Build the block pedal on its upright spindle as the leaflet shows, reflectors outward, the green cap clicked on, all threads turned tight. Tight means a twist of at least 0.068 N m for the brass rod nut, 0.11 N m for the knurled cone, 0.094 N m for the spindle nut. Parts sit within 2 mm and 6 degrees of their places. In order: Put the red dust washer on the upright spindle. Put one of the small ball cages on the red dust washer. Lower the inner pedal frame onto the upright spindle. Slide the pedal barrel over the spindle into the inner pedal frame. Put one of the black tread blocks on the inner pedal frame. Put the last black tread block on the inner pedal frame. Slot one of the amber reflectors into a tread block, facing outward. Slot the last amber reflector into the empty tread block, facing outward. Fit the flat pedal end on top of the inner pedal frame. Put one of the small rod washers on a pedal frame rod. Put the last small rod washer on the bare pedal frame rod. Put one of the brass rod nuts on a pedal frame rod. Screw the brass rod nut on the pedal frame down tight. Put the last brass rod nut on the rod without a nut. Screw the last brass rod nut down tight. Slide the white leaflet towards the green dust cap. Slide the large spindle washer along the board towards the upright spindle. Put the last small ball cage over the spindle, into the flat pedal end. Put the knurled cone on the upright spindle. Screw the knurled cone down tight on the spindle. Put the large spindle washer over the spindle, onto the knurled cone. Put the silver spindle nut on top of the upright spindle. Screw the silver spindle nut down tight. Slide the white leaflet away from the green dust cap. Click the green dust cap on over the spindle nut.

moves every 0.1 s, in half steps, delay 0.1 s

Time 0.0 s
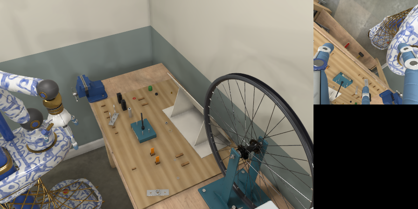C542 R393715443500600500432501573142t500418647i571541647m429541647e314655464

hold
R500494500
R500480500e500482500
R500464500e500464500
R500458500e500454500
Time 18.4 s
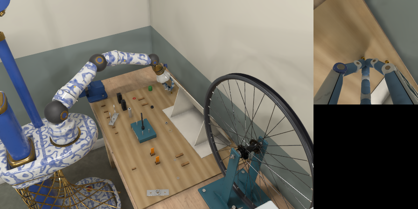C542 R506775597539592510568479429000t500491646i507502647m494503647e410699557

R512502504
R512504504
R512504504
R510504503
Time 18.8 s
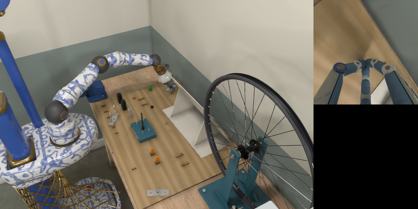C542 R509776598539592510568479429000t500491646i507502647m494503647e413701557

R510504503
R510504503t500504498
R512504502
R510506503
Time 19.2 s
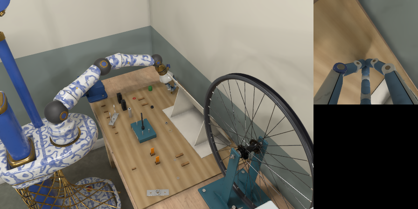C542 R511777599539592510568479429000t500491646i507502647m494503647e416705555

R507508504t500504499
R504508500
R504510500
R503510499
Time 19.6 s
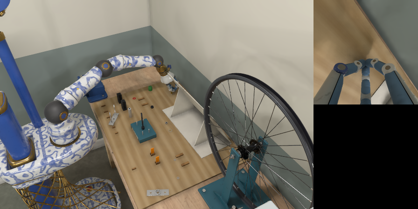C542 R512778599539592510568479429000t500492646i507503647m494503647e417707555

R502512501
R500512500
R500512500
R500510500
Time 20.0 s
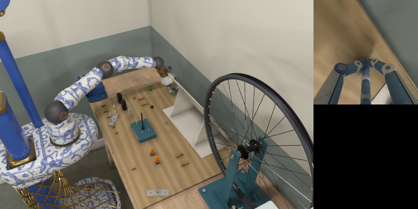C542 R513781599539592511568479429000t500492646i507503647m494504647e418709555

R500510500
R500510500
R500500500t500509495i488492492m512493492
Rt500519488i475485480m524486480
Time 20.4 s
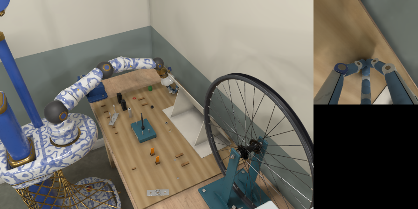C542 R513782599539591511568479429000t500493646i507503647m494504647e418709555

Rt500527480i465480466m534480466
hold
Rm533480468
R500498500i465481467m533480468
Rt500526482
R492500498t500525483i467482469m532481470
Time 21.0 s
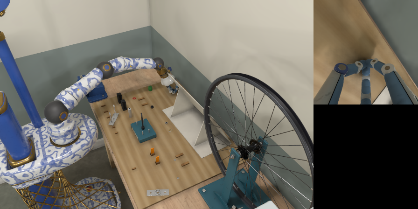C542 R513782599539591511568479429000t500494645i506502646m496503646e418709555

R485502494t500519488i473485478m526484478
R475502491t500513492i480490486m519488486
R470502489t500506496i487495493m511493493
R465502489t500503498i491497495m507497496
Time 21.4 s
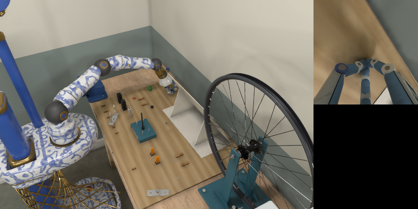C542 R509782598539591511568480429000t500494645i506502647m496502646e415706556

R462504487t500512493i480490487m517490488
R460504486t500521487i470485476m527484477
R460504486t500525483i465481468m532481469
R459502488t500526481i464481466m533480467
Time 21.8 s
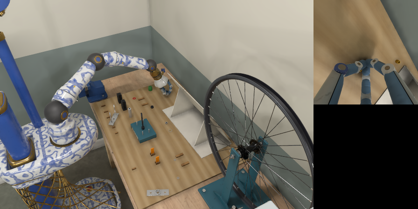C542 R501783596539591511568479429000t500494645i506503647m496503646e407698559

R459502488
R462502487
R464502488t500526482i464480466m533479467
R465502489
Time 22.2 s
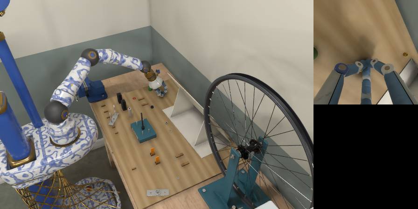C542 R492783593539591511568479429000t500495645i506503647m496504646e399690560

R469502490
R477502492
R483502493
R491502495
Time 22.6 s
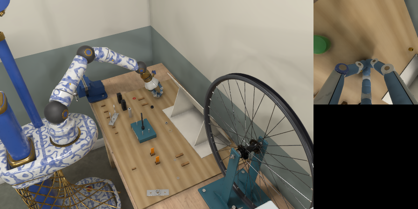C542 R487783591539591511568479430000t500495645i506503647m496504646e396686559

hold
R500502500
hold
R500500500
R504494502
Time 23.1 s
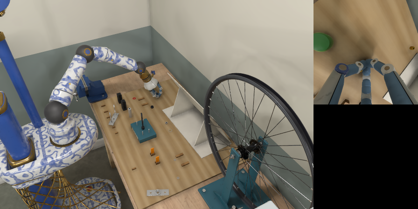C542 R486783591539591511568479430000t500495645i506503647m496504646e395686559

R510484503
R511476501t500523484i466482470m531480471
R506476501t500526482i464480466m534479467
R502484501
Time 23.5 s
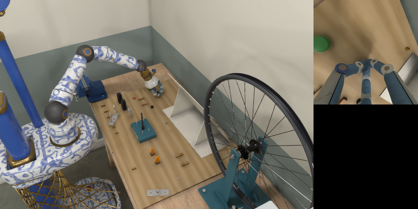C542 R488779591539592511568479429000t500495645i506503647m496504646e395685559

Rt500526481i464480465
R500498500
hold
Rt500522485i468482472m530482473
Rt500516489i475486480m523486481
R505498498501502498500t500509494i483490488m516490489
R522498496500504496500t500503498i491495494m508495495
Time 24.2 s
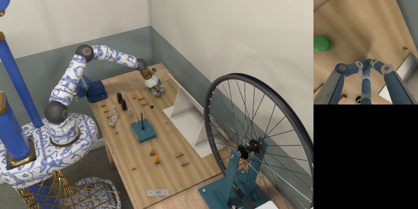C542 R488778591539591511567479429000t500494645i507502647m496503647e395685559

R544496494500506491500t500500499i495497497m503498498
R565496491503510486500i495497497
R581494488505514482500
R586494486504514480500
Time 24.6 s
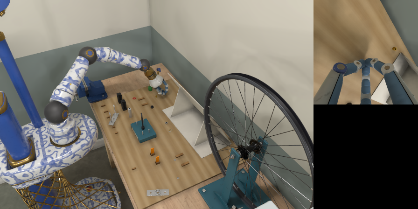C542 R501777590548587509560475424000t500491646i508502647m495503647e400690559

R586492486504512480500
R575494490505510482500
R562494490504510484500
R544496494504506488500
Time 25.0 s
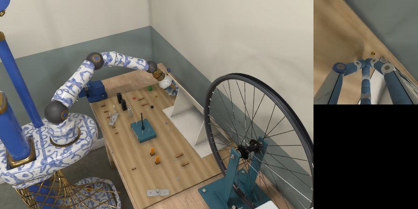C542 R516776587557582507551471419000t500491646i508502647m495503647e406697559

R529496497502502492500
hold
hold
hold
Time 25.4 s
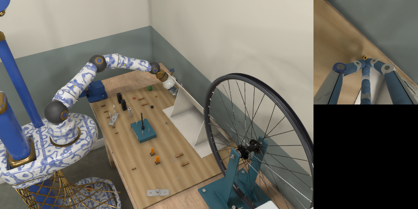C542 R521775586561579506548469418000t500491646i508502647m495503647e409701559

R500500500
hold
R504500500
R507502499
R512502499
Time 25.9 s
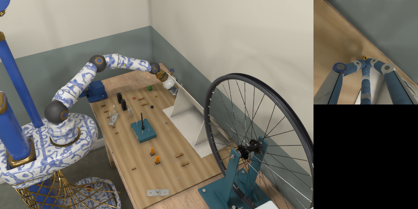C542 R522775587561579506548469418000t500491646i508502647m495503647e410701559

R511502501t500503499
R512502499
R512502499
R512502502
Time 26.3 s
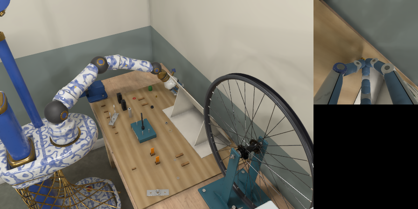C542 R524776587561579506548469418000t500491646i508502647m495503647e412703558

R512502502
R512502499
R512502499
R511502501
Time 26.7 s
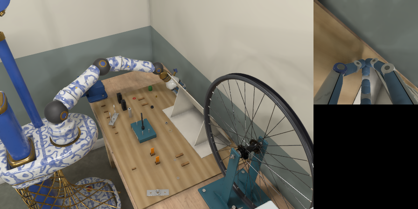C542 R526776587561579506548469418000t500491646i508502647m495503647e414705557

R511502501
R511502501
R512502499
R511504501
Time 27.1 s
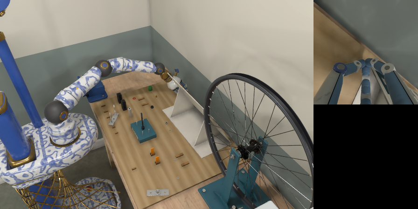C542 R529777587561579506548469418000t500491646i508502647m495503647e417708555

R511504501
R507506499
R504510500
R504512500
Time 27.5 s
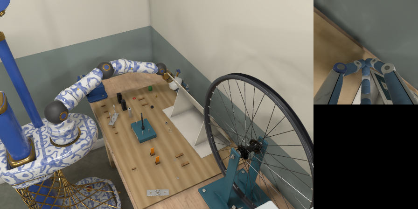C542 R531778587561579506548469418000t500491646i508502647m495503647e418710555

R503512499
R500510500
R499510502
R500510500
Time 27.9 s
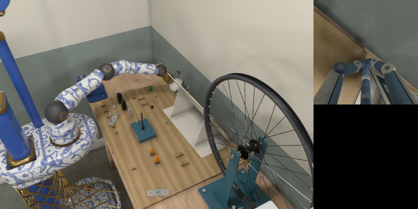C542 R531781587561579506548469418000t500491646i508502647m495503647e419712554

R501512498
R500512500
R500512500t500504498i493497495m505497496
R500498500t500514492i480489484m519489485
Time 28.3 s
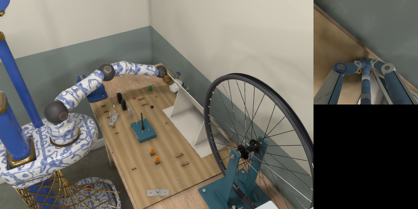C542 R531782587561579507548469418000t500492645i508502648m495504647e419713554

Rt500522484i469482471m529483472
R501498498t500525481i467481466m532481467
Ri468482467m531482468
Rt500523482m530482469
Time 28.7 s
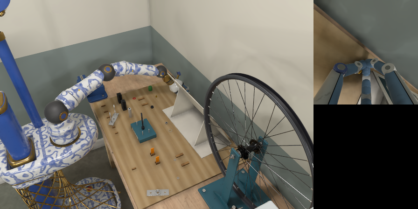C542 R531782587561579506548469418000t500494644i507501646m497504645e419713554

Rt500522483i469483468m529483470
R496500500t500516488i474487477m523486479
R488500498t500494503i502503502m495502503
R480502496t500493502i503503502
R471502494t500493502m495502502
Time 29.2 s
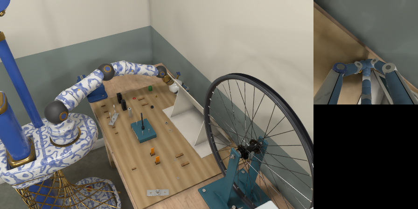C542 R530783587561579507548469418000t500492644i508502646m495505646e417710556

R468504492t500496501i500501500m498500500
R463504492i498500500m500499500
R462502491i497499500
R460502490t500498502m501498501
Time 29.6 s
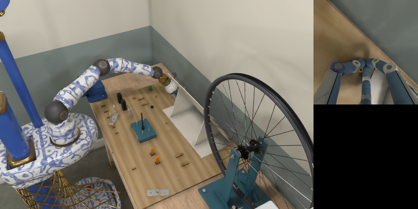C542 R523783586562578507548469418003t500490644i509504647m493505646e411704558

R460502490i497499499
R460502490t500499502i497499499m502498500
R462502491t500500502
R462502491t500501501
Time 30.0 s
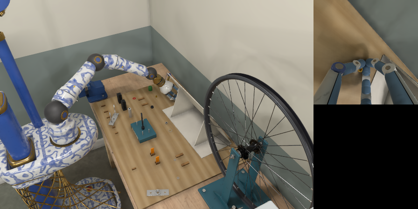C542 R515782584562578507548469418001t500491645i508503648m494504647e405697560

R460504490t500502501
R460502490t500502501i496499499m502498499
R462502491t500502501
R462502491t500503498i491495495m507494495
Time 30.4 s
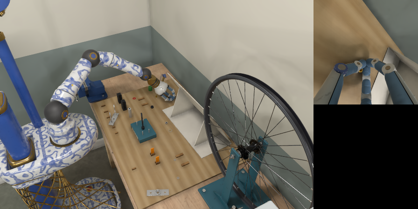C542 R506782582562578507548469418000t500493646i508504648m494505648e399691560

R463502492t500514491i477487483m522486484
R470502493t500524483i466481469m532480470
R476500494t500526481i464480465m535479466
R482500495t500523484i466481469m532481470
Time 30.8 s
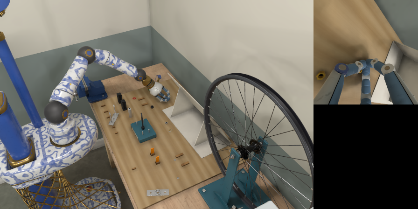C542 R499783580561579507548469418000t500495645i506503647m496503646e395687560

R488500498t500518489i472485478m525484479
Rt500512493i479489485m519488486
Rt500511494i480489487m518488487
hold
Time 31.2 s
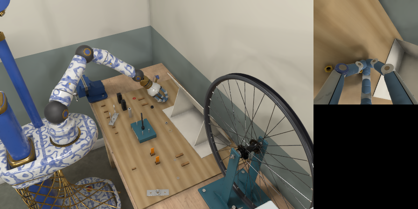C542 R497783580561579507548469418000t500495645i507503647m496504647e394686560

Rt500512493i479489486m519487486
R503496499t500514492i477487483m521486484
R509486500t500517490i473485479m525484480
R512478499t500516490i475486480m523485481
R507476499t500517489i474486479m525484480
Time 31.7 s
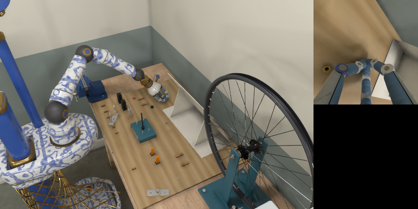C542 R499780580561579506548469418000t500494646i506503648m496504647e394686560

R500482500t500520487i471484475m527483476
R500490500t500522485i468483472m530481472
Rt500524483i465481468m533480468
Rt500526481i464480465m534479465
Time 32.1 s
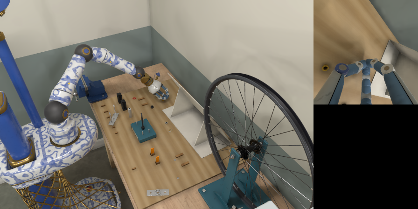C542 R499778580561579507548469418000t500495645i506503647m496504647e394685559

Rt500523483i467482469m532481469
Rt500517488i473486477m525484478
Rt500510493i480490486m518489486
R497500501t500504497i488495492m510494493
Rt500499500i495499497m503498498
hold
Rt500500499i495498497m504498497
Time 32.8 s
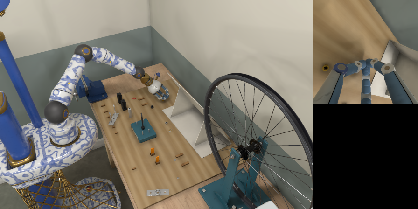C542 R499778580561579506548469418000t500493645i507503647m495504647e393685560

hold
R502498501500500504500
R504494502498500526500
R506488501496502550500m504498498
R506482501494502563500t500496501i499501499m499500500
